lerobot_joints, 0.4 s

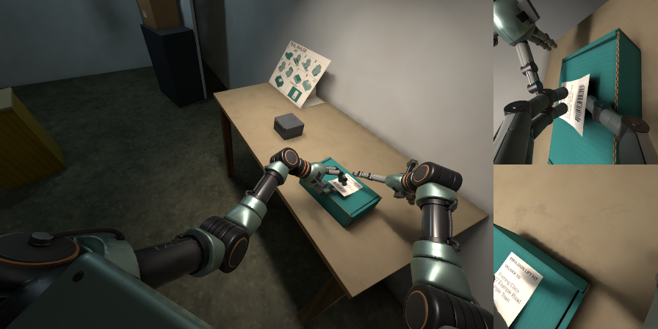R joints 43 0 59 11 -70 91, 754 -199 97, 53 18 -83, 2 -98 -19, 126, tips 0 -102 125, 12 102 129, -12 102 129. L joints 36 -12 57 45 -66 -49, 681 -54 111, 36 -79 -50, -52 27 -81, 20, tips 0 19 146, 12 -18 146, -12 -18 146. Torso joints 771. Base. Camera 128 35 685, 63 31 -71, 43 -90 0
{"right_j1.pos": 43.5, "right_j2.pos": 0.3, "right_j3.pos": 58.5, "right_j4.pos": 11.1, "right_j5.pos": -69.9, "right_j6.pos": 90.8, "right_grip.pos": 100, "right_thumb_x.pos": 0.0, "right_thumb_y.pos": -102.2, "right_thumb_z.pos": 125.5, "right_index_x.pos": 11.5, "right_index_y.pos": 102.1, "right_index_z.pos": 129.0, "right_middle_x.pos": -11.5, "right_middle_y.pos": 102.2, "right_middle_z.pos": 129.1, "left_j1.pos": 36.2, "left_j2.pos": -11.9, "left_j3.pos": 57.4, "left_j4.pos": 45.3, "left_j5.pos": -65.8, "left_j6.pos": -48.8, "left_grip.pos": 16, "left_thumb_x.pos": 0.0, "left_thumb_y.pos": 19.2, "left_thumb_z.pos": 145.8, "left_index_x.pos": 11.5, "left_index_y.pos": -17.8, "left_index_z.pos": 146.4, "left_middle_x.pos": -11.5, "left_middle_y.pos": -17.7, "left_middle_z.pos": 146.1, "t1.pos": 771.4, "forward.pos": 0.0, "left.pos": 0.0, "turn_left.pos": 0.0}

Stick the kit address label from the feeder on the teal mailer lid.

{"right_j1.pos": 43.5, "right_j2.pos": 0.4, "right_j3.pos": 52.7, "right_j4.pos": 11.7, "right_j5.pos": -64.3, "right_j6.pos": 89.5, "right_grip.pos": 100, "right_thumb_x.pos": 0.0, "right_thumb_y.pos": -102.7, "right_thumb_z.pos": 125.7, "right_index_x.pos": 11.5, "right_index_y.pos": 101.9, "right_index_z.pos": 129.2, "right_middle_x.pos": -11.5, "right_middle_y.pos": 102.0, "right_middle_z.pos": 129.3, "left_j1.pos": 36.1, "left_j2.pos": -11.9, "left_j3.pos": 57.5, "left_j4.pos": 45.3, "left_j5.pos": -65.8, "left_j6.pos": -48.8, "left_grip.pos": 16, "left_thumb_x.pos": 0.0, "left_thumb_y.pos": 19.1, "left_thumb_z.pos": 145.9, "left_index_x.pos": 11.5, "left_index_y.pos": -17.6, "left_index_z.pos": 146.4, "left_middle_x.pos": -11.5, "left_middle_y.pos": -17.2, "left_middle_z.pos": 146.1, "t1.pos": 771.4, "forward.pos": 0.0, "left.pos": 0.0, "turn_left.pos": 0.0}
